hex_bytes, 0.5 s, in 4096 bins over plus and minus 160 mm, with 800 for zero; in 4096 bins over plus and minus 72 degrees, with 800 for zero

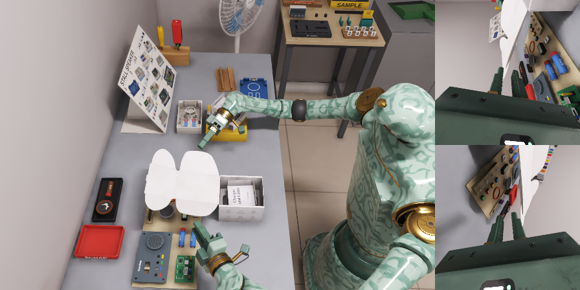R -51 995 883, -60 36 -71, 14 -83 -54, 19. L -54 974 534, -49 10 87, -18 96 -21, 18. Base. Camera 1126, 0 75 66, 100 -1 0

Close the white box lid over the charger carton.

8297AD837800800800D4E85E9A488F800800800D56800800800
